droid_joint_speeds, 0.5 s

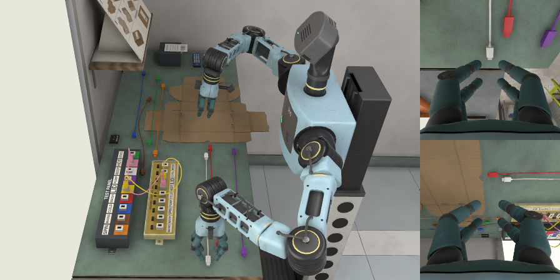R joints 80 70 -70 135 87 -96 -27, 378 -229 184, 15 0 -99, 1 100 0, 28, tips 19 -22 131, 19 22 131, -19 22 131, -19 -22 131. L joints 47 75 -59 127 68 -96 49, 369 325 66, 0 19 -98, -100 1 0, 27, tips 18 21 131, 19 -22 131, -19 -22 131, -19 22 131. Torso joints 686. Base. Camera 427 1132 1173, -4 -77 -64, -100 3 4

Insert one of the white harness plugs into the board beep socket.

[0.00, 0.00, 0.00, 0.00, 0.00, 0.00, 0.00, 0.75, 0.000, 0.000, 0.000, 0.000, 0.000, 0.000, 0.000, 0.000, 0.000, 0.000, 0.000, 0.000, -0.13, -0.06, -0.10, -0.13, -0.19, 0.14, -0.02, 0.87, 0.000, -0.012, 0.000, 0.000, 0.010, 0.000, 0.000, 0.010, 0.000, 0.000, -0.012, 0.000, 0.000, 0.000, 0.000, 0.000]
